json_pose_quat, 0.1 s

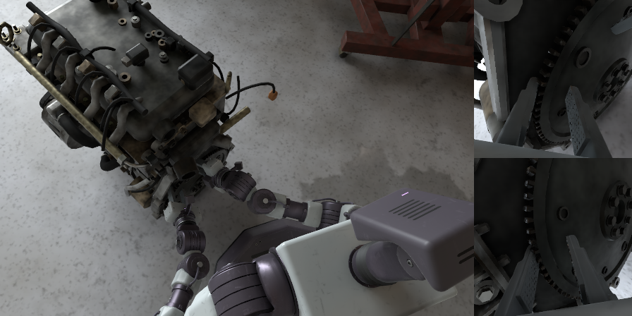R 508 172 297, 68 40 -62, -57 -24 -79, 36. L 459 264 259, 90 0 -44, -28 -78 -56, 36. Camera 79 272 1416, 34 -20 -92, -32 -94 8
{"right": {"position": [0.508, 0.172, 0.297], "rotation": [0.389, -0.761, 0.477, -0.203], "gripper": 0.036}, "left": {"position": [0.459, 0.264, 0.259], "rotation": [0.174, -0.800, 0.283, -0.500], "gripper": 0.036}}

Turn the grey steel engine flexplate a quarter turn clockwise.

{"right": {"position": [0.513, 0.175, 0.293], "rotation": [0.393, -0.759, 0.477, -0.203], "gripper": 0.026}, "left": {"position": [0.464, 0.264, 0.255], "rotation": [0.175, -0.799, 0.282, -0.501], "gripper": 0.027}}
